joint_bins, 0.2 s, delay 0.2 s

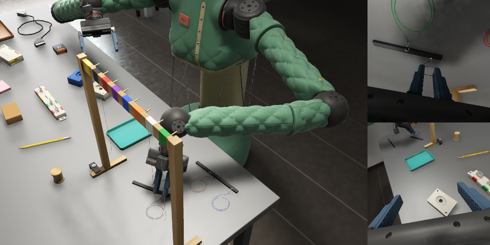R joints 61 57 -45 141 -105 63 20, 586 -102 956, 45 68 -58, 85 -53 4, 110. L joints 74 63 -69 105 -122 79 -124, 855 452 814, 51 14 -85, -26 96 0, 18. Torso joints 450. Camera 1305 927 1658, -57 -48 -66, -64 77 -1

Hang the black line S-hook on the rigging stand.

128 128 128 128 128 128 128 255 126 127 127 126 127 126 128 35 128
